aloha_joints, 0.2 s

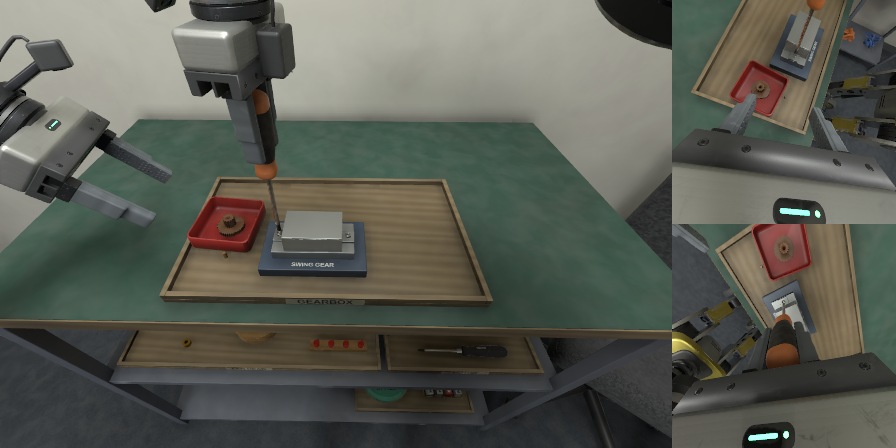R joints 115 -7 -92 68 -65 95 -5, 407 105 203, 0 0 -100, 98 -18 0, 29. L joints 29 62 -5 114 -74 93 -40, 388 253 139, 14 -64 -75, -98 -21 0, 75. Torso joints 363. Base. Head 3 46. Camera 120 4 376, 69 4 -72, 6 -100 0
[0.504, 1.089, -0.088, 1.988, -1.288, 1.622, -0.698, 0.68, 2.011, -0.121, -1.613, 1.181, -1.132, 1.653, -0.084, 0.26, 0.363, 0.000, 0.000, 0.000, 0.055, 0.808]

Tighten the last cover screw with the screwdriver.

[0.503, 1.089, -0.087, 1.988, -1.288, 1.622, -0.698, 0.68, 1.972, -0.123, -1.557, 1.180, -1.191, 1.689, -0.580, 0.17, 0.363, 0.000, 0.000, 0.000, 0.054, 0.808]
